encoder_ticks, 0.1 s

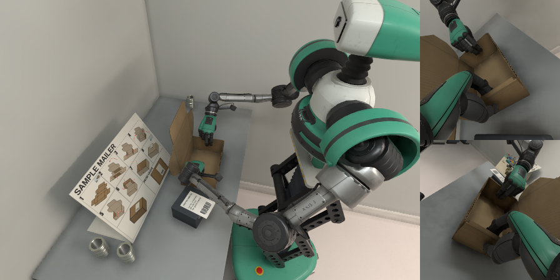R joints 3 34 -6 94 76 -80 -74, 390 -230 59, 2 12 -99, 20 97 12, 4, tips 15 35 122, 24 54 124, 6 55 123, -10 43 56, -22 42 51. L joints 41 24 -60 78 81 -62 -63, 429 -10 53, 1 -7 -100, 10 99 -7, 5, tips 16 -33 124, 23 -53 123, 6 -53 123, -10 -44 55, -22 -42 51. Torso joints 411. Base. Camera 370 601 878, 2 -72 -69, -100 -4 2
2086,2438,1983,3120,2918,1142,1207,4,15,35,122,24,54,124,6,55,123,-10,43,56,-22,42,51,2516,2318,1369,2937,2970,1344,1334,5,16,-33,124,23,-53,123,6,-53,123,-10,-44,55,-22,-42,51,411,0,0,2048

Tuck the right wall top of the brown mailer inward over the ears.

2093,2431,1976,3095,2915,1146,1192,0,19,55,114,21,44,119,5,44,117,-10,43,57,-21,42,51,2511,2306,1368,2904,2980,1345,1317,0,18,-55,117,22,-50,122,6,-50,121,-10,-43,56,-22,-42,51,410,0,0,2048
